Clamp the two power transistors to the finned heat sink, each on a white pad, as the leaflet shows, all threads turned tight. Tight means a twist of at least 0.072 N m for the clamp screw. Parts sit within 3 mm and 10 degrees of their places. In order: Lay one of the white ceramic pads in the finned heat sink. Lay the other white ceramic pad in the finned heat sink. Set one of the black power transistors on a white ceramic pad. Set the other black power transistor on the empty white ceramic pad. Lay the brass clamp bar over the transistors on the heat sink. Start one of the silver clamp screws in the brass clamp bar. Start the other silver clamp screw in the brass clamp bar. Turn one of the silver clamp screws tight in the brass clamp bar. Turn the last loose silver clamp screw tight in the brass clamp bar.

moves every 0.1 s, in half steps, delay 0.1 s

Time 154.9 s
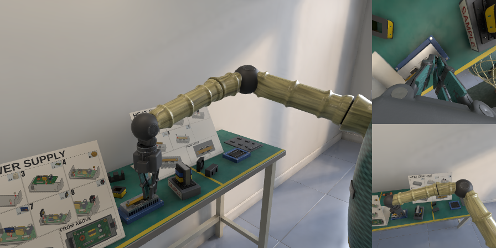C520 R469626434500600500590500457008e562544507

R496500507500608500500e499476488
R498500509500608500500e502476491
R501500510501608498500e501476489
R503500512501608498500e501474487
R505500511500608498500e504472491
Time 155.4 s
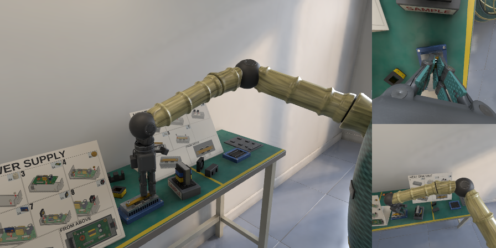C520 R467626437500600500511500401008e562538504

R507500511500608500500e506468490
R508500508501608498500e505470488
R510500508501608498500e505468486
R512500505500606498500e507464486
R513500503500606500500e508462483
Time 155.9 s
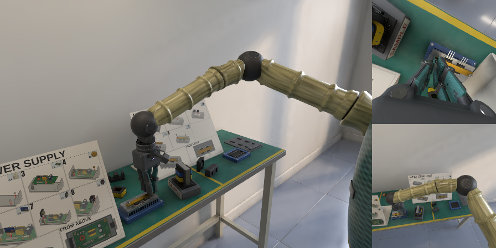C520 R468626440500600500428500431008e564531502

R515500500500608498500e507460480
R514500498500608498500e507460478
R514500497500606498500e506458474
R513500495500606500500e504458468
R513500493500600500500e504460466
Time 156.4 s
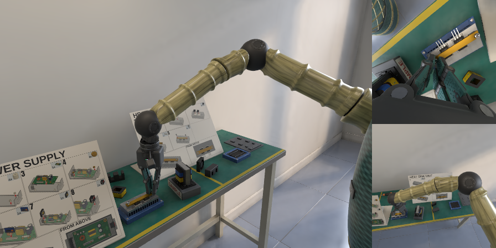C520 R471626440500600500403500524008e566521497

R510500491500582498500e504458458
R506500492500556498500e502454450
R505500495500526500500e501470465
hold
R501500498500500500500
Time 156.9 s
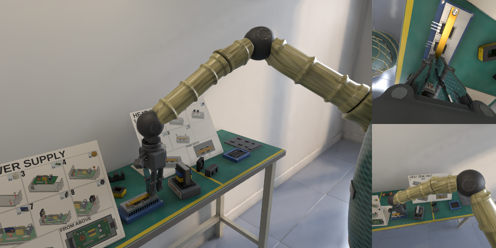C520 R472626439500600500430499571008e567510486

hold
hold
R501496498500498500510
R501492498500498500507e501488489
R501492498e501488489
R500496498500496500500e500494492
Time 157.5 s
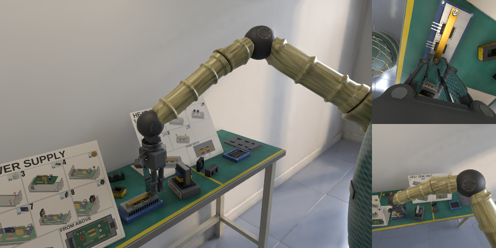C520 R472626439500600500430500571018e567509485

R499500502500476498500e500502498
R495500503500448498500
R493500504500420500500
R491500504500398500500e495542545
R488500503500390500500e494550549
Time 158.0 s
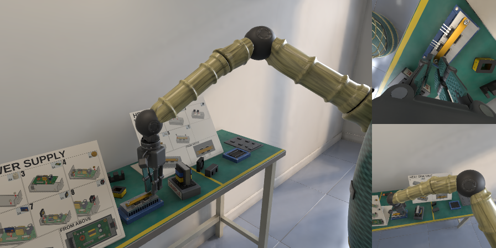C520 R471625440500600500409500541015e567510487

R488502501500392500500e491548539
R489500497500392500500e491544531
R490500494500392500500e492542525
R492500494500392500500e491540521
R494500491500394500500e492538518
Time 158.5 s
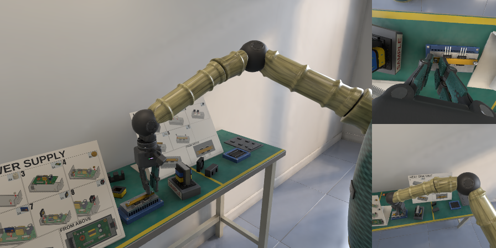C520 R468625439500600500424500436015e564525498

R493500489500394500500e491536515
R495500489502392500500e491536513
R499500488502392500500e493534512
R501500487500392500500e495532514
R503502489500392500500e497528513
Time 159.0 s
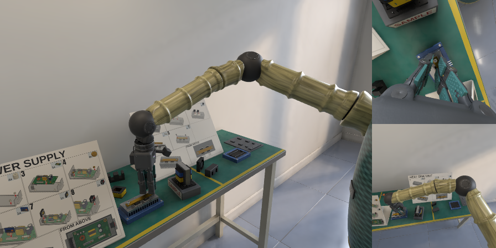C520 R467625437500600500514500401015e563535502

R505500488500394500500e497524511
R509500487500394500500e500526515
R508500492500392500500e499524513
R511500495502392500500e502524514
R514500497500392500500e502522516
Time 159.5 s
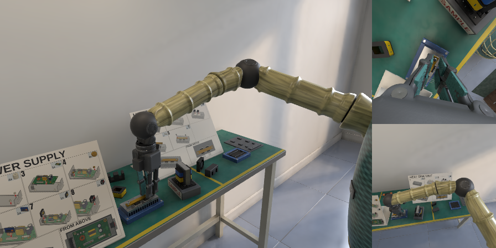C520 R469625434500600500587500450015e562540505

R514500498500392500500e504520517
R513500501500394500500e502522514
R511500503502394500500e504522516
R509500504500396500500e504522516
R510500508500398498500e506520517
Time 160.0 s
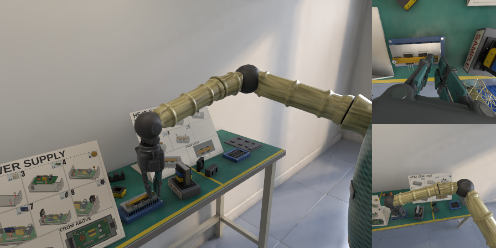C520 R472625434500600500588500547015e564546510

R509500510500398498500e506518515
R505500511502398500500e505516513
R505500511502398500500e505518513
R502500510500404500500e505518513
R501500510500422500500e502514508
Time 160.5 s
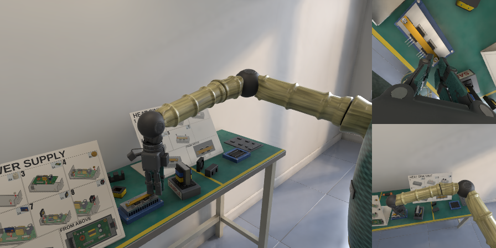C520 R474625437500600500503500600015e565552514

R500500506500448500500e504508507
R500500502500476500500
hold
hold
R500500498500500500500
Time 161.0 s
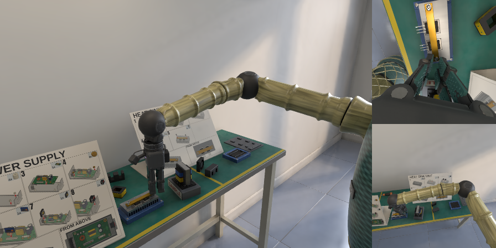C520 R474625438500600500471500596015e566553515

hold
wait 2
R500502500
R500504500
R500504500
R502504500
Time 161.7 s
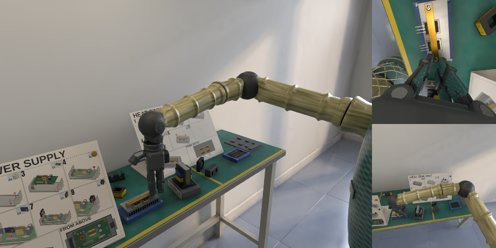C520 R474626438500600500471500596015e566553515

hold
R500500500
hold
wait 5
R500500498500504500485
R501500496500522500500
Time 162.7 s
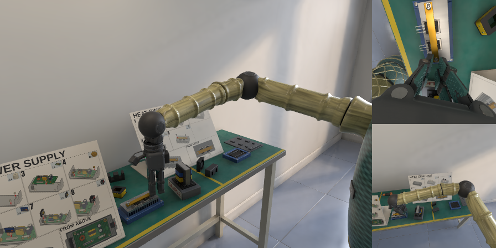C520 R474626438500600500472500596013e566553515

R502500493500546500500
R501500487500572500500e497436474
R498500486500592500500e498412461
R497500486500602500500
R495500489500604500500
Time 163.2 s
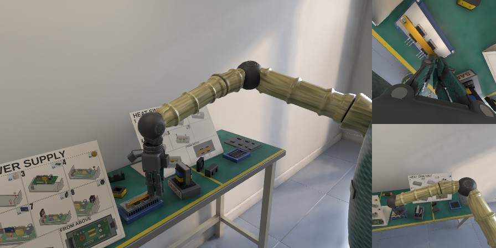C520 R474626436500600500531500595008e565542510

R493500489500604500500e494474477
R492500492500604500500e495478479
R490500494500586500500e495480481
R493500498500560500500e499486488
R504500501500474500500
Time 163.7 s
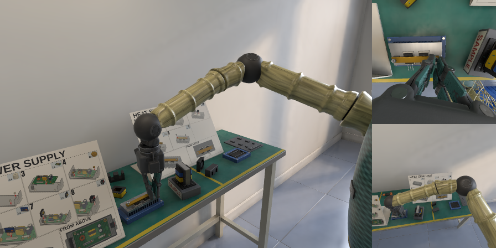C520 R471626433500600500593500536008e563534503

hold
hold
hold
hold
R498500500500522500500e500500498
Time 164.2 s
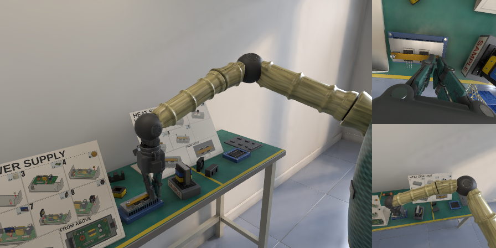C520 R472626434500600500586500551008e564534504

R496500499500550500500
R492500500500576500500e496482483
R490500501500592500500e496476478
R492500502500578500500e497482482
R500500500500500500500
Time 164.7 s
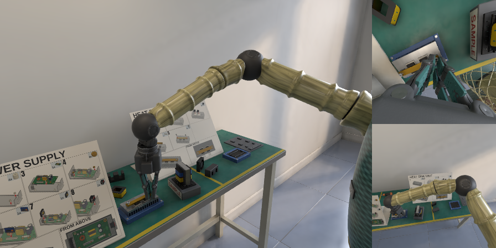C520 R470626433500600499599500489008e563530499

hold
hold
hold
hold
R500500502500504500500
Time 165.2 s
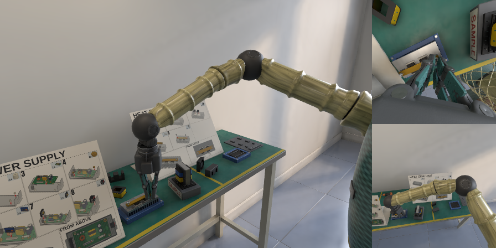C520 R470626433500600499600500501008e563530500

R499500502500524500500
R497500503502550500500e499486488
R493500506502580500500
R491500506502598500500e497472474
R504500499500470500500e500510508
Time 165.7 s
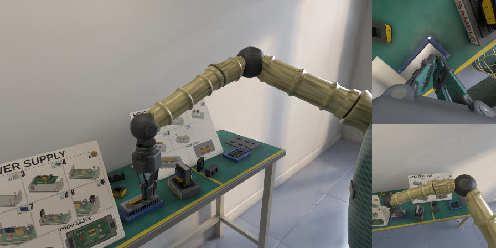C520 R468626434500600499591500458008e563527497

hold
hold
hold
hold
R499500502502524500500
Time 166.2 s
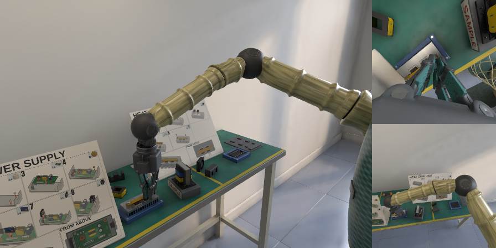C520 R469626433500600499598500479008e563529498

R497500505502550500500e498486486
R494500508502578500500
R494500508502596500500e500474475
R504500499500468500500e501510510
R509500494
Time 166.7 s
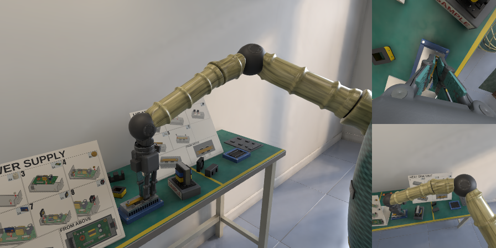C520 R468626434500600500580500440008e562525495

hold
hold
hold
R499500502500524500500
R497500505500554500500
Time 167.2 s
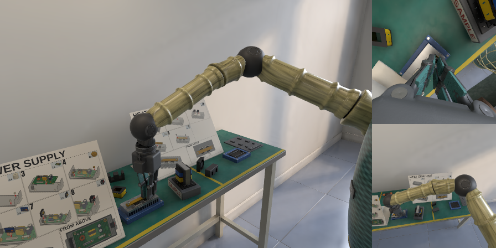C520 R468626434500600499589500454008e563526496

R496500509502582500500e501478479
R495500512502602500500e500474475
R497500513501612498500e500468469
R500500515502614500500e504462466
R503500514502612500500e505460464
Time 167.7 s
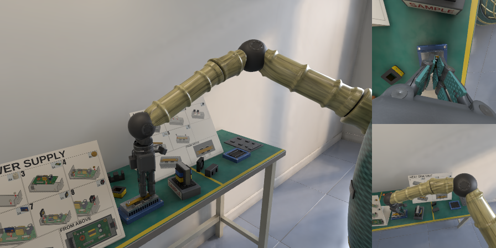C520 R466626436500600499527499404008e563521491

R506500515500614500500e505458462
R510500514501616498500e506458459
R511500512501618498500e507456453
R515500509501618498500e507454447
R516500506501618498500e508454442
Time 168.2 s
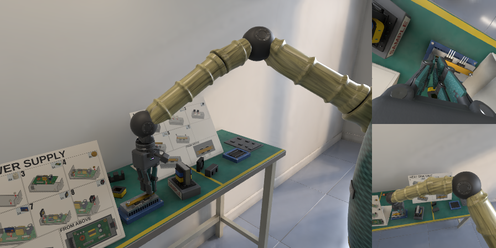C520 R467626440499600499428499431008e565510482

R517500502500618498500e509456438
R518500499500618498500e509458430
R519500495501618498500e507462424
R516500492501618498500e506466420
R514500490501602498500e504474427
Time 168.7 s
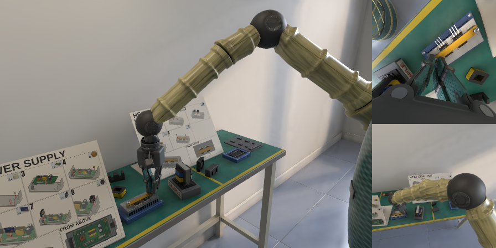C520 R471626441500600500406500533008e567499465

R510500491500578500500
R507500494500546500500
R503500497500520498500
hold
R501500498500500500500
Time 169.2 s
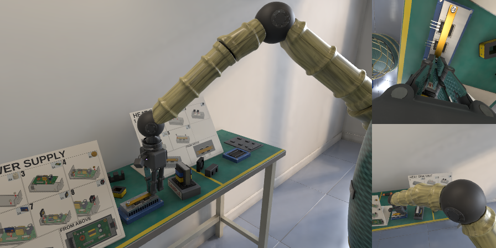C520 R473626440500600500433500574008e567494452

hold
R501500498500500500510
R501496498500500500507
R501492498
R500492500
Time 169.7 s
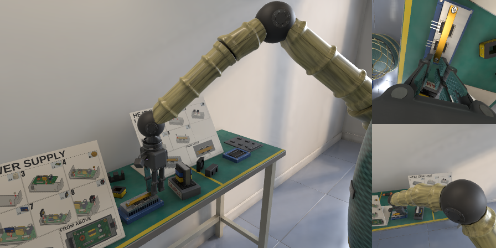C520 R473626440500600500433500574015e568494452

hold
R499500502500484500500
R497500503500460500500
R493500504500430498500e495518555
R487500507500404498500e492528574
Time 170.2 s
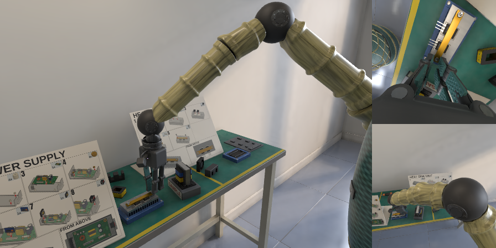C520 R473625440500600500419500559015e568494454

R485500506500392500500e493534576
R486500502500388500500e494536572
R487500497500388500500e494538566
R486500495500388500500e493540560
R488502493500388500500e491542554
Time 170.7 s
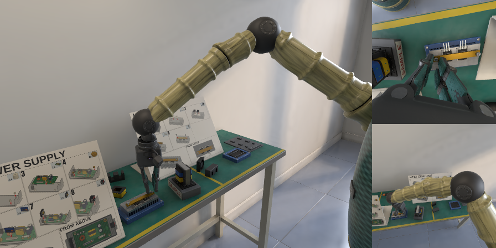C520 R469625441500600500408500461015e566503473

R489500490500388500500e492542548
R493500487500388500500e492542543
R495500487500390500500e493540539
R498500486500390500500e494538534
R500500485500388500500e494538533
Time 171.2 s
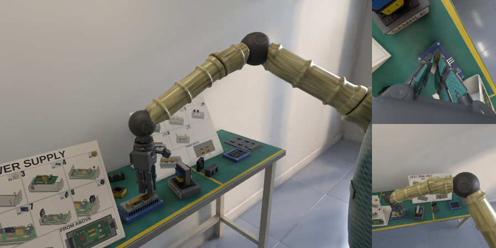C520 R466625438500600500488500401015e564514486

R505500486500388498500e496536532
R507500488500388498500e498534532
R509500487500388500500e499534529
R512502489500388500500e502534531
R513500493500388500500e502532531
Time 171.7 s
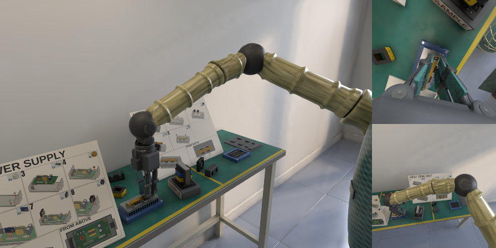C520 R468625434500600500586500449015e563526496

R514500497500388500500e504530532
R514500498500390500500e503528528
R515502500500392498500e505528526
R512500505500392500500e505528528
R512500507500394500500e505528528
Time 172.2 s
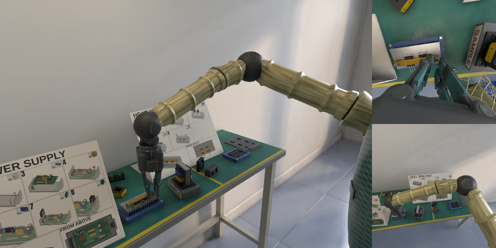C520 R472625434500600500592500539015e564532503

R510500508500394500500e507528527
R509500510500396500500e506526523
R505500511500406500500e505524519
R502498510500424500500e502520514
R501500506502446500500e500514508
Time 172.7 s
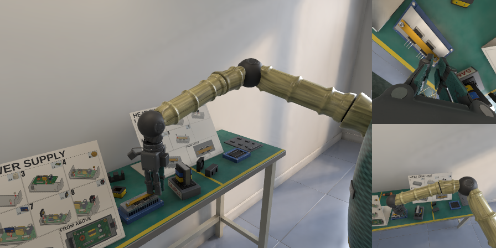C520 R474625437500600500518500598015e566540510

R500500502502472500500
hold
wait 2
R500502500
hold
R501504498
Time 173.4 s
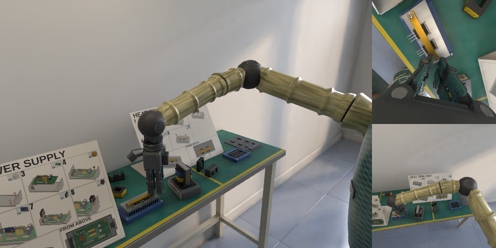C520 R474625437500600500505500600015e566541511

R501504498
R500504500
hold
R500504500
hold
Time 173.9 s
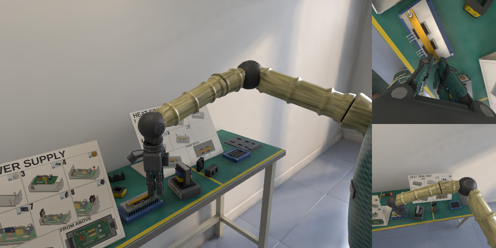C520 R474626437500600500506500600015e566541511

R500500500
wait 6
R500500498500504500485
R501500496500524500500
R500500494500548500500
R498500490500574500500e497484486
R500500502500486500500e501506504
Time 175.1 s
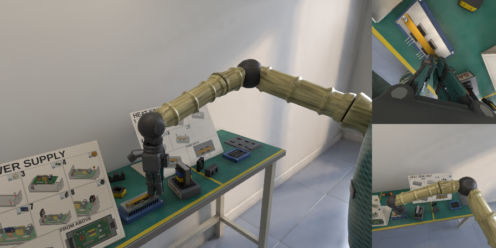C520 R474626436500600500523500597008e565539509

hold
hold
hold
hold
R499498496500526500500
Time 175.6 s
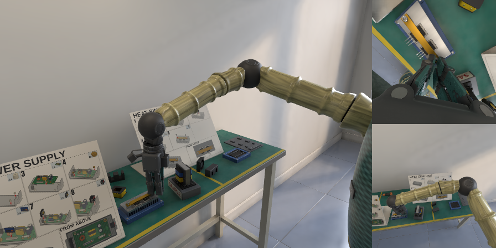C520 R474626437500600500518500598008e565540510

R498498492500552500500
R495500489500578500500e494484483
R493500489500598500500e493482479
R491502490500606500500e494476475
R490502492500606500500e493474473
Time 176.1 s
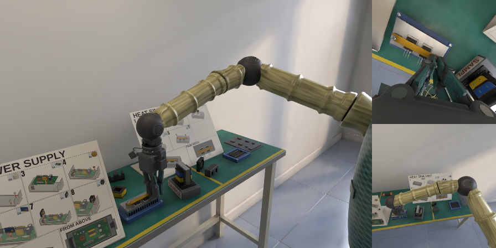C520 R473626434500600500573500568008e564535504

R488502495500608500500e493474473
R487504499500608500500e495472472
R488504501500608502500e495474474
R489504505500610502500e497472474
R491504506500612500500e496470470
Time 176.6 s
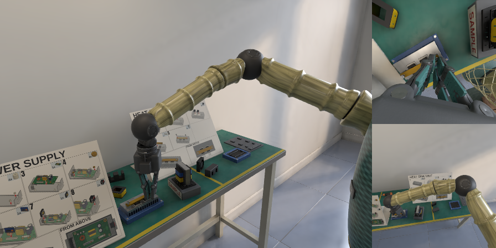C520 R469626433500600500597500474008e563527497

R492504508500612498500e498470469
R494504510502612500500e498470469
R497504511502612500500e500468469
R499504513500612500500e502464468
R501504512500612500500e504464466
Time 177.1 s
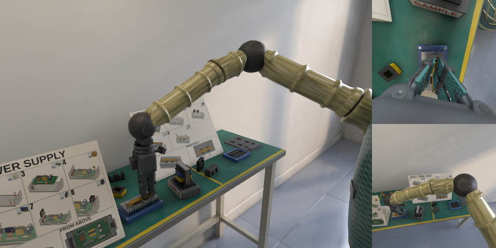C520 R467626436500600500536500407008e563521491

R503504512502612500500e505462464
R505504513502614500500e506460459
R507504513502616500500e507456453
R511504510502618500500e507456449
R512504507502618500500e506456443
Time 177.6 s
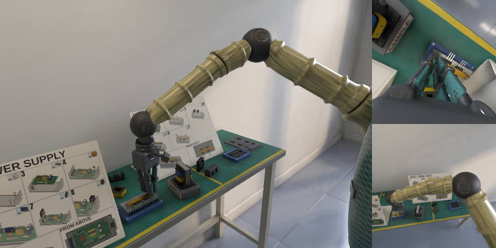C520 R468626440500600499427500432008e565508479

R514504505502618500500e507458438
R516504504502618500500e507460432
R516504500502616500500e505462424
R517504496501616498500e504466420
R516504492501618498500e503472415
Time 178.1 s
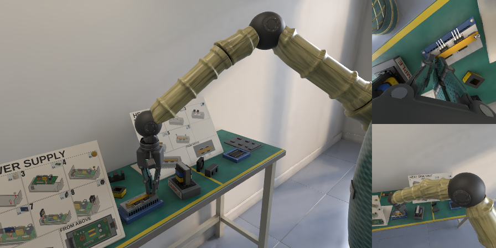C520 R471626441499600500403499524008e567499465

R514504488500614498500
R512504489500592498500
R508504490501566498500
R504504493501536498500
hold
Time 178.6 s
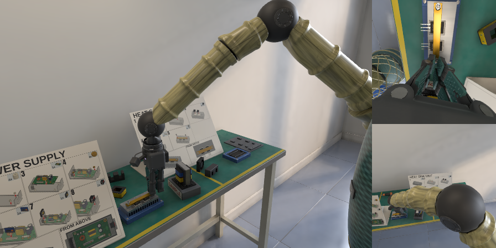C520 R473626439500600500463500593008e568493444

R501504498500500500500
hold
hold
R501500498500498498510
R501498498500494498507
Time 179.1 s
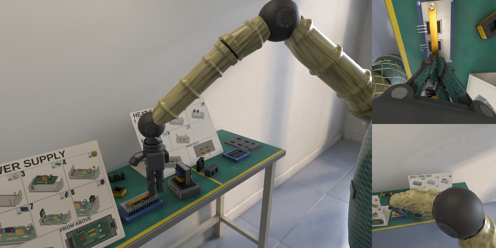C520 R473626439500600500465499594008e568493443

R500498500500474500500e501502527
R499500504500450500500
R494500510500420498500
R490498509500394498500e496520582
R487498507500384500500e496526590
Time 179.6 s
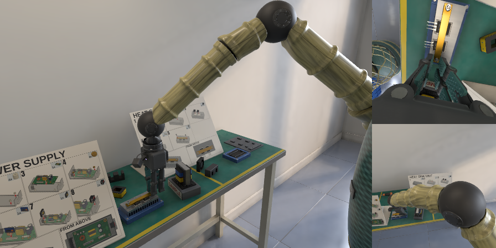C520 R473626440501600500434500575015e567494452

R487498507500384500500e495532584
R486498502500384500500e494536574
R485500498500384500500e493540568
R484500496500384498500e491542560
R486500495500384498500e490544556
